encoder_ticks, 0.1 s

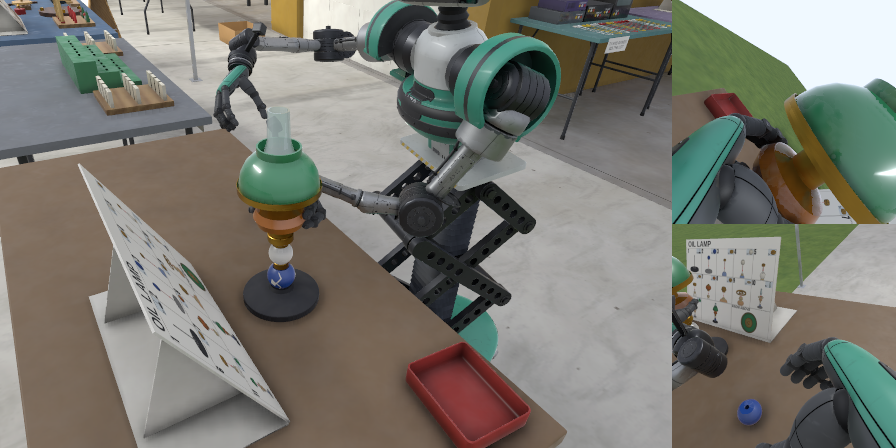R joints 47 71 -33 112 112 -55 16, 476 -170 203, -28 64 -72, 92 40 0, 72, tips 15 3 124, 21 90 125, 4 90 125, -12 91 122, -27 92 108. L joints 31 -7 -28 86 85 115 -20, 516 228 184, 64 77 1, 77 -64 -1, 82, tips 13 2 124, 22 -95 125, 4 -95 125, -10 -43 56, -22 -42 51. Torso joints 201. Base. Camera 712 898 618, -34 -76 -55, -92 38 5
2582,2856,1668,3323,3318,1417,2231,72,15,3,124,21,90,125,4,90,125,-12,91,122,-27,92,108,2405,1967,1728,3021,3011,3359,1823,82,13,2,124,22,-95,125,4,-95,125,-10,-43,56,-22,-42,51,201,0,0,2048

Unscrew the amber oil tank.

2580,2857,1669,3325,3318,1419,2232,72,15,3,124,21,90,125,4,90,125,-12,91,122,-27,92,108,2418,1938,1759,2996,2982,3361,1827,67,19,-16,125,22,-90,126,6,-89,125,-10,-44,55,-21,-41,51,202,0,0,2048
